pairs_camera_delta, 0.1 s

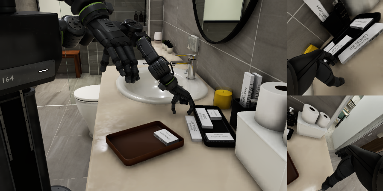R -57 -52 548, -1 92 38, 78 24 -57, 81, tips 13 -10 103, 18 89 104, 3 90 105, -11 90 102, -24 88 86. L 156 66 1000, -1 92 38, -100 -1 1, 46, tips 13 -10 104, 20 -68 105, 5 -69 106, -8 -34 55, -18 -33 50. Camera 1249, 1 -92 -38

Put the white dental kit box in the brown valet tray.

R: position x=+0 y=+0 z=+0 rotation rx=+0.0 ry=+0.0 rz=-0.1 | L: position x=-1 y=+11 z=-2 rotation rx=+0.1 ry=+0.0 rz=+0.0 grip=-1 thumb thumb_x=+0 thumb_y=+0 thumb_z=+0 index index_x=+0 index_y=+0 index_z=+0 middle middle_x=+0 middle_y=+1 middle_z=+0 ring ring_x=+0 ring_y=+0 ring_z=+0 little little_x=+0 little_y=+0 little_z=+0
